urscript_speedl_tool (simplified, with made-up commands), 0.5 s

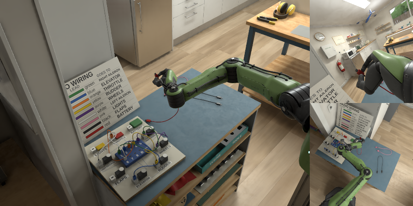R -27 787 1084, -67 42 61, 58 -23 79, 2, tips 17 34 106, 18 58 108, 6 44 63, -10 43 57. Base. Camera 1941, -3 66 75, 100 4 0

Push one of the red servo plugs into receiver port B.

speedl(in_tool([0.022, 0.002, -0.009, -0.01, 0.05, 0.04]), a=5)
rq_move(254)
set_thumb([0.000, 0.000, 0.000])
set_index([0.000, 0.000, 0.000])
set_middle([0.000, 0.000, 0.000])
set_ring([0.000, 0.000, 0.000])
set_base([0.000, 0.000, 0.000])
